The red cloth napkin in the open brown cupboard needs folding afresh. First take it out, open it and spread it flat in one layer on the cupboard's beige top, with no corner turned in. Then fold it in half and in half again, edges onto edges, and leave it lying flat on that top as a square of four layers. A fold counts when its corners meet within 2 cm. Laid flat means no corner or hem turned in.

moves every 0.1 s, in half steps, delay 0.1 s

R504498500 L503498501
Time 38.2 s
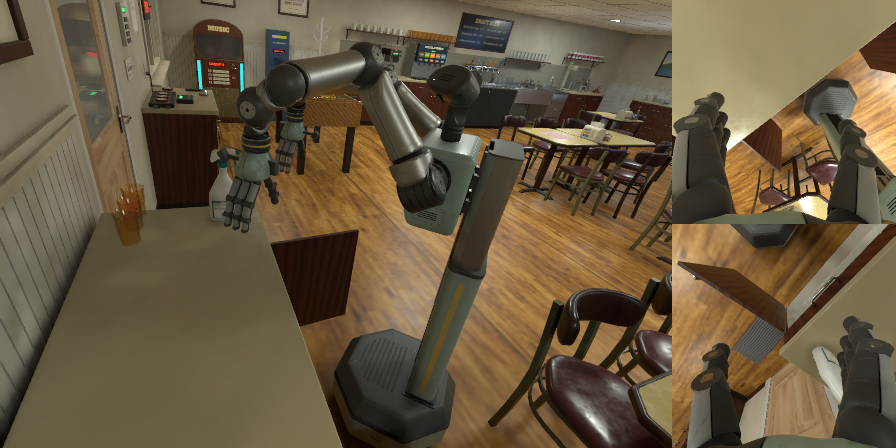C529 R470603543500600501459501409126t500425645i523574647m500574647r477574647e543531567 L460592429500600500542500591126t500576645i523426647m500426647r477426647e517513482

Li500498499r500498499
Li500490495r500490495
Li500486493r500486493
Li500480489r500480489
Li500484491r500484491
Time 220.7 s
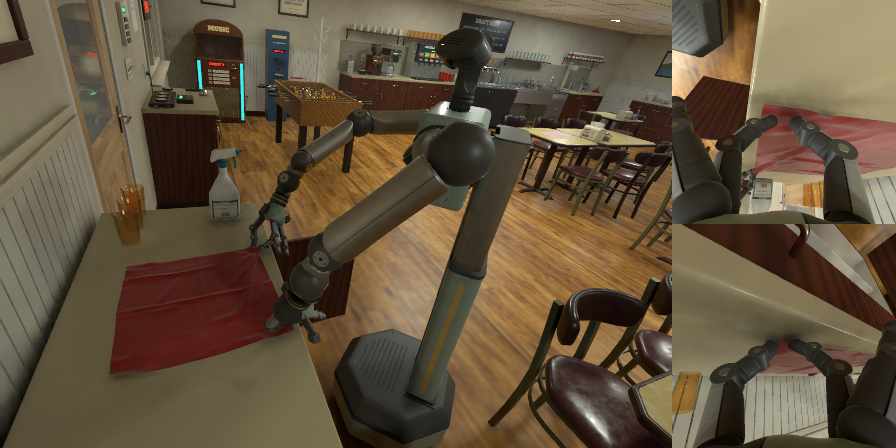C529 R450658489467579448584500446013t500484644i523603629m500515646r477601631e527569572 L481657403476591533419499442014t500516645i523398629m500485647r477399630e550532380

R503506507 L506504495
R502506505t500497501 L506504495
hold
R503508503
Rt500496502 Lt500503501
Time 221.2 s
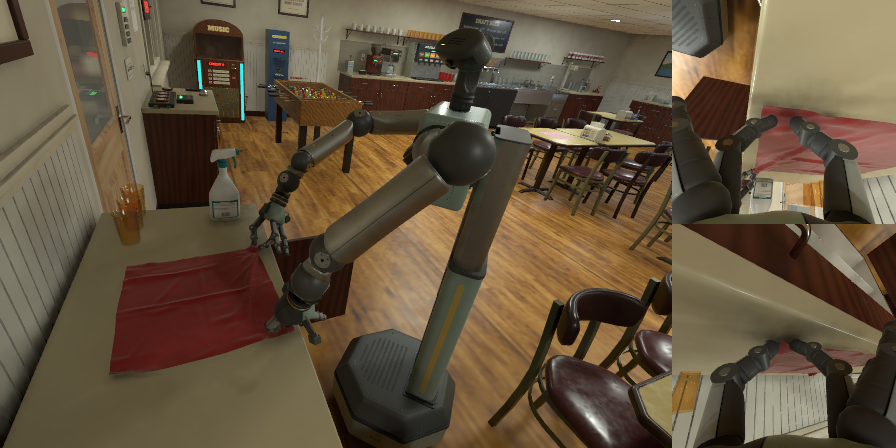C529 R449658489466578448584501446012t500485644i523603629m500515646r477601631e527569573 L481657402475591533419499442014t500516645i523398629m500485647r477399630e550532380

R503506503
Rt500495502
Lt500503502
Rt500495502
Rt500494502
L504506500
R503504503 L504502500
R503488503501500497500t500494502 L504488500
R502470504t500494502 L502470499t500503501
R503458501499502498500t500498500 L501458502501500497500t500500499
R503460503t500502499 L505460502t500499499
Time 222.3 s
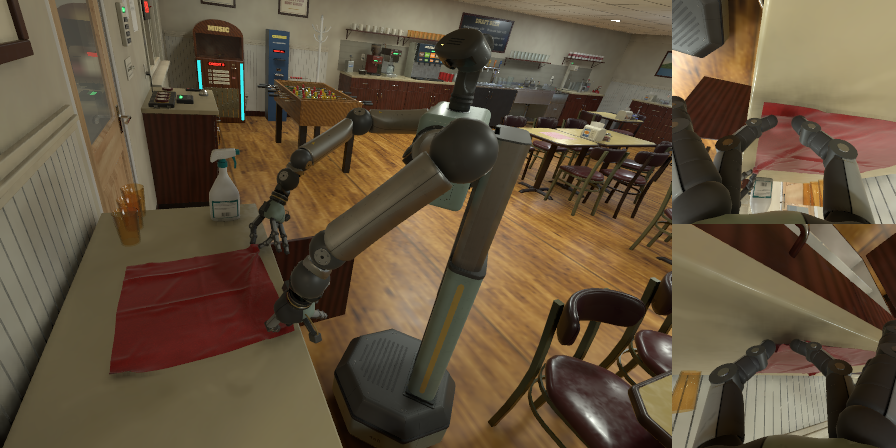C529 R449655489467579448585500447017t500480646i523603629m500515646r477601631e527567573 L481655402476591533419500442016t500518646i523398629m500485647r477399630e551530381

R505474502t500504499 L505474502t500498499
hold
L501498502
hold
hold
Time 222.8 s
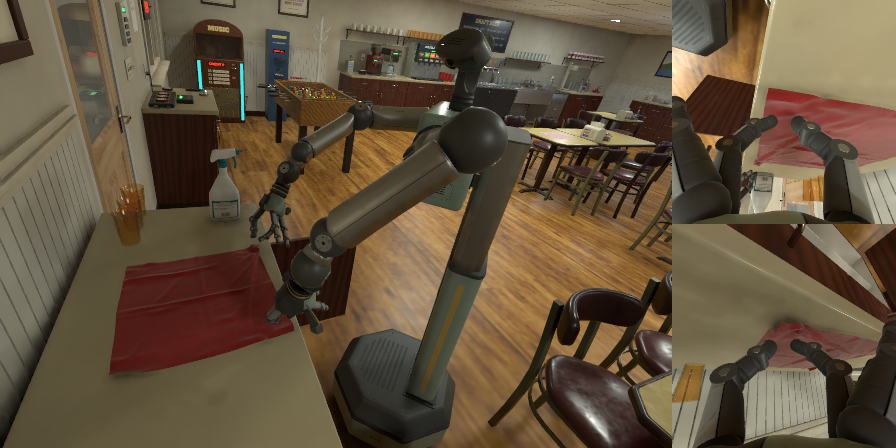C529 R450650490467579448584499446014t500483645i523603629m500515646r477601631e527563574 L482650402477592533419501442015t500517645i523398629m500485647r477399630e553527382

hold
hold
hold
L486494493504494498500
R502498499 L467490484512486497500
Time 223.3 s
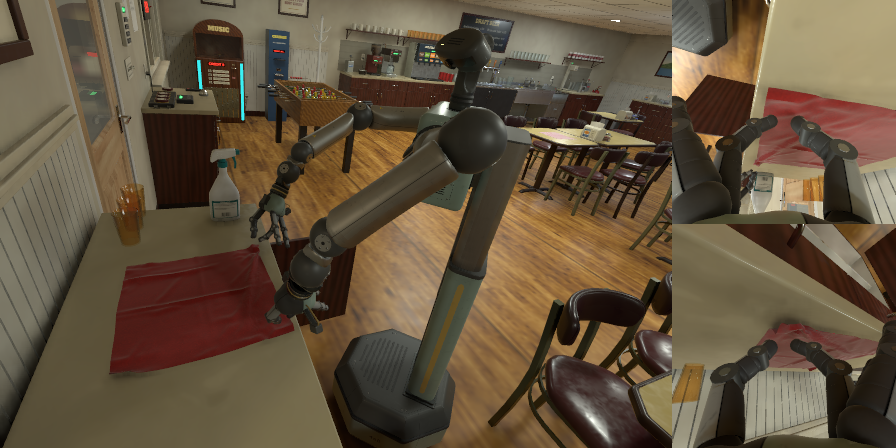C529 R450650490467579448584499446014t500483645i523603629m500515646r477601631e527563575 L482650402477592533419501442015t500517645i523398629m500485647r477399630e553527382

R501498497 L448486477518478496500
R501498497 L435482472522472495500
R499498498 L427482469521470493500
R499498498 L426484467521470493500
R501498497 L424488468512468497500
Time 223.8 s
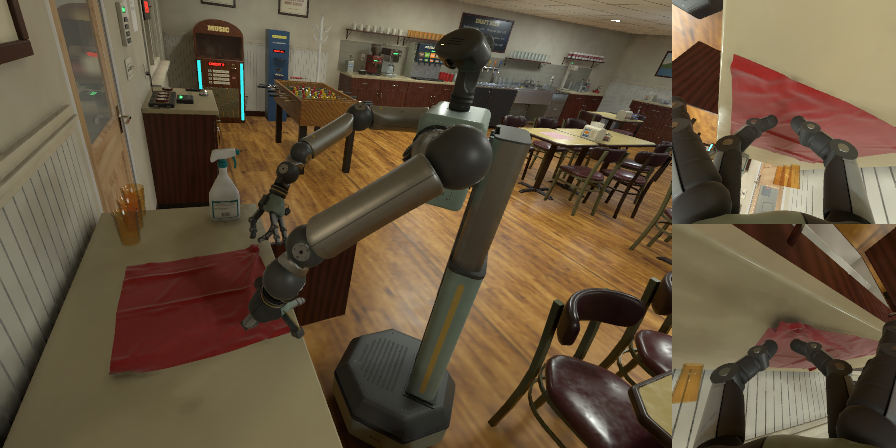C529 R449650489467579448584499446014t500483645i523603629m500515646r477601631e526564574 L467646396474587542433515428015t500517645i523398629m500485647r477399630e548535380

R501498497500498500500 L424490468502464499500
R501496497 L423494469493462499500
R499496498 L421496470490462498500
L418500469488462499500
R501498497 L417502467487464499500
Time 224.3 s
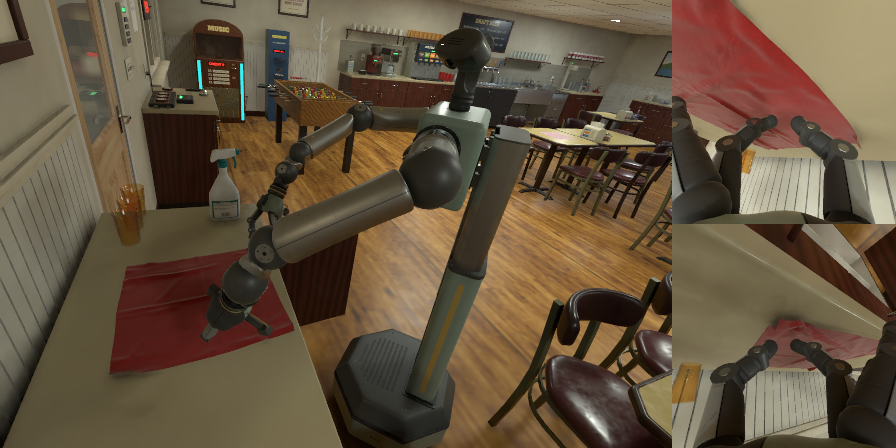C529 R448650488468579448584499446014t500483645i523603629m500515646r477601631e526564572 L445644387463586534460518410015t500517645i523398629m500485647r477399630e539544380

R501498497501500502500 L418500469487464499500
R501498497 L418498469489462500500
R501496497 L417500467489462500500
L419500466488462499500
R502498499 L421500470488462499500
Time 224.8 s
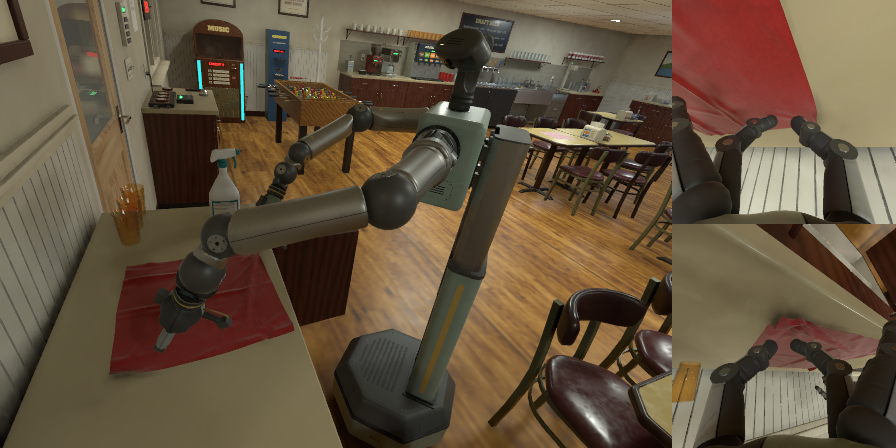C529 R448650487467579448585500447014t500483645i523603629m500515646r477601631e526564571 L421645377456589511494509401015t500517645i523398629m500485647r477399630e525559384

R502498499 L425502474488466499500
R502498499 L441500481489474500500
L459496488491482500500
R504496500 L481494491494488501500
L498494501498496501500
